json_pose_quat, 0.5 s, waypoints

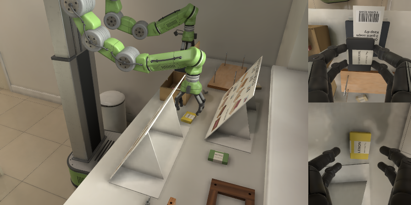R 604 -215 65, -1 -4 -100, 99 -16 0, 76, tips 19 -45 146, 18 47 146, -18 47 146, -18 -48 147. L 508 251 150, 0 0 -100, 11 99 0, 45, tips 18 31 146, 18 -30 146, -18 -30 146, -18 31 146. Base. Camera 722 -1223 723, -24 81 -53, 96 28 0
{"right": {"position": [0.604, -0.215, 0.065], "rotation": [0.012, 0.763, 0.646, -0.015], "gripper": 0.076, "thumb": [0.019, -0.045, 0.146], "index": [0.018, 0.047, 0.146], "middle": [-0.018, 0.047, 0.146], "ring": [-0.018, -0.048, 0.147]}, "left": {"position": [0.508, 0.251, 0.150], "rotation": [0.002, 0.057, 0.998, 0.000], "gripper": 0.045, "thumb": [0.018, 0.031, 0.146], "index": [0.018, -0.030, 0.146], "middle": [-0.018, -0.030, 0.146], "ring": [-0.018, 0.031, 0.146]}, "base": [0.000, 0.000, 0.000]}

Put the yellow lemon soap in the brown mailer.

{"right": {"position": [0.605, -0.212, 0.021], "rotation": [0.012, 0.775, 0.632, -0.014], "gripper": 0.066, "thumb": [0.019, -0.042, 0.147], "index": [0.018, 0.037, 0.146], "middle": [-0.018, 0.037, 0.146], "ring": [-0.018, -0.039, 0.147]}, "left": {"gripper": 0.030, "thumb": [0.018, 0.005, 0.137], "index": [0.018, 0.009, 0.129], "middle": [-0.018, 0.010, 0.129], "ring": [-0.018, -0.009, 0.129]}}
